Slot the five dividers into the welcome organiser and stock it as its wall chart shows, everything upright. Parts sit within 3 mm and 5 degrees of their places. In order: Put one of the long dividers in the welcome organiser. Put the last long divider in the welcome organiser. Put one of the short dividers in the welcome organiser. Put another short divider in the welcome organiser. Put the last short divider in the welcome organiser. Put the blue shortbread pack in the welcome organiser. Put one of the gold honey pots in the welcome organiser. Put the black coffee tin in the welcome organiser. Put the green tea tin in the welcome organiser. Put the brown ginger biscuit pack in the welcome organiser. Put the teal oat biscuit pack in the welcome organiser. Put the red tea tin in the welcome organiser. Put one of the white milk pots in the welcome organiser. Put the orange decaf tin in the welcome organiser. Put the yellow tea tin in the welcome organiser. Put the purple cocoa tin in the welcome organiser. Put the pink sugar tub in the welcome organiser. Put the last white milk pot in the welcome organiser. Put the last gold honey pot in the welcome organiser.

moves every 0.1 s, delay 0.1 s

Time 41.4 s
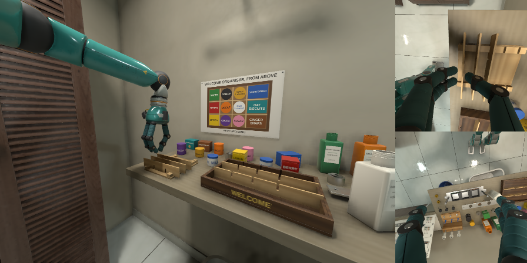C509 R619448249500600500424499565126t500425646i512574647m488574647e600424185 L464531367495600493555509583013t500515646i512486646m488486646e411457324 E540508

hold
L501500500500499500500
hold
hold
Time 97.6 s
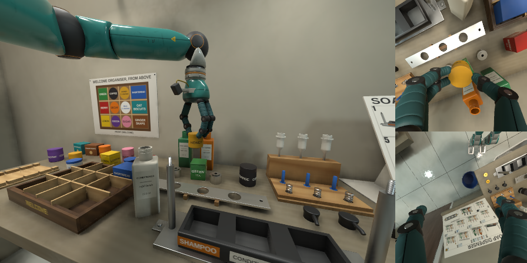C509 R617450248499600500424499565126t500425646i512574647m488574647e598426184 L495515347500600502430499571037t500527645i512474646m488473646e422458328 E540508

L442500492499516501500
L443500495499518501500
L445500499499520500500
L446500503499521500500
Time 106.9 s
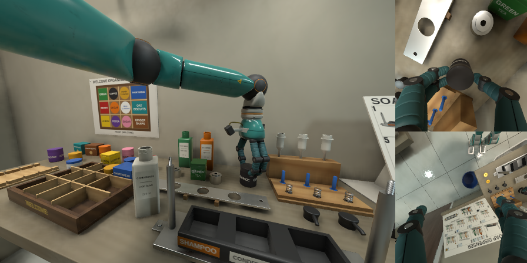C509 R617450248500600500424499565126t500425646i512574647m488574647e598426184 L539542346500600500478500597042t500529645i512471646m488470646e466473329 E540508

L497487500
L492479501
L481473502
L467471502500499500500
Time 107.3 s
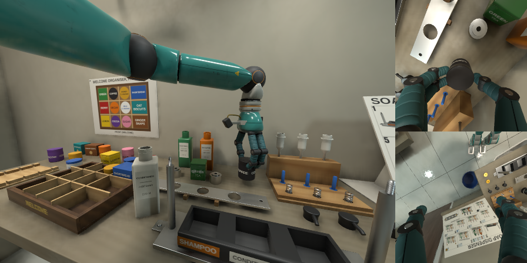C509 R617450248499600500424499565126t500425646i512574647m488574647e598426184 L535534346500600500478500597041t500529645i512471646m488471646e461469330 E540508

L454474503
L444478504
L437485505499499500500
L436492505
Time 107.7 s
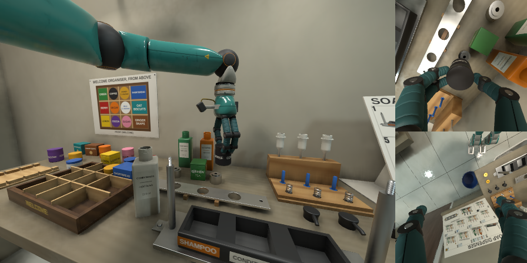C509 R617450248499600500424499565126t500425646i512574647m488574647e598426184 L512524348501600501476500597041t500529645i512471646m488471646e438463332 E540508

L436498504499499501500
L436500504499499501500
L436500505
L436499505500498500500
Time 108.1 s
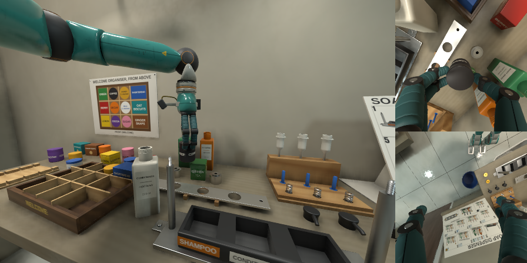C509 R617450248499600500424499565126t500425646i512574647m488574647e598426184 L484524350501600500475500597041t500529645i512471646m488471646e413459326 E540508

L436499504
L437500504
L436500504499499501500
L437500504
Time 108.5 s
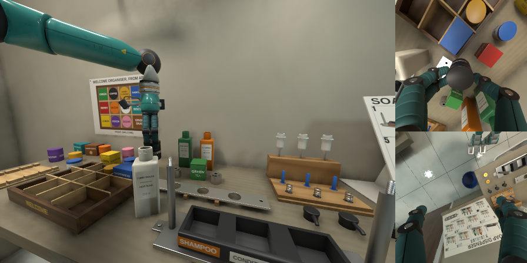C509 R617450248499600500424499565126t500425646i512574647m488574647e598426184 L457524352501600500473500596041t500529645i512471646m488471646e394455313 E540508

L436499505500499500500
L436499505500499500500
L440502504e478493470
L448506503500499501500
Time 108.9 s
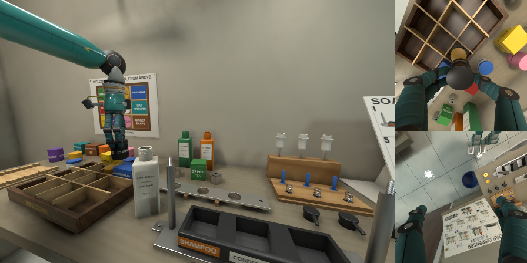C509 R617450248499600500424499565126t500425646i512574647m488574647e598426184 L433524354501600500472500596041t500529645i512471646m488471646e384450301 E540508

L460510503
L473513502500499500500
L485512501500499500500
hold
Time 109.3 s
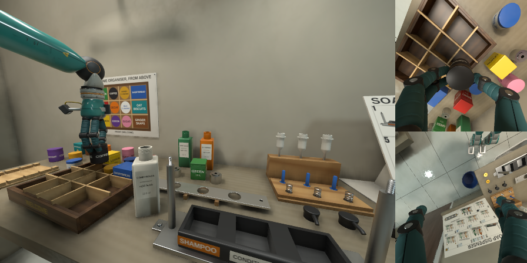C509 R617449248500600500424499565126t500425646i512574647m488574647e598426184 L417529355501600500471500596041t500529645i512471646m488471646e379449294 E540508

hold
hold
L500500500
L500501500
L500505501
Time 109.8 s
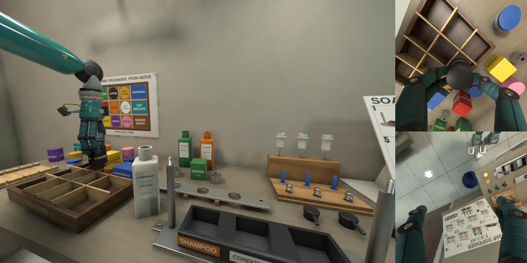C509 R617449248500600500424499565126t500425646i512574647m488574647e598426184 L417529355500600500471500596041t500529645i512471646m488471646e379449294 E540508

L501510501
L500517501
L500522500
L500519500
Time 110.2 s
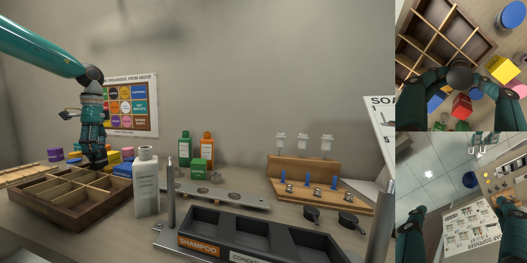C509 R617449248500600500424499565126t500425646i512574647m488574647e598426184 L417534356500600500471500596041t500529645i512471646m488471646e380449296 E540508

L500514500
L500509500
L500505500
L500502500
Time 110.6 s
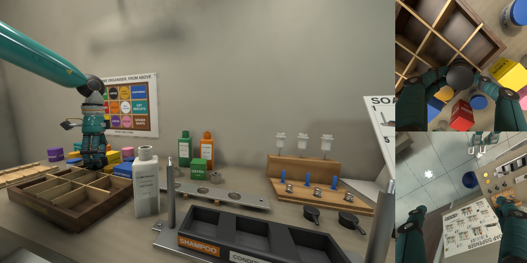C509 R617449248500600500424499565126t500425646i512574647m488574647e598426184 L417540356500600500471500596041t500529645i512471646m488471646e381450298 E540508

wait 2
Lt500490498i500508499m500508499
Lt500501500i500501500m500501500
Lt500502500i500499500m500499500
Lt500502500i500497500m500497500
Lt500503500i500496500m500496500
Lt500508500i500492500m500492500
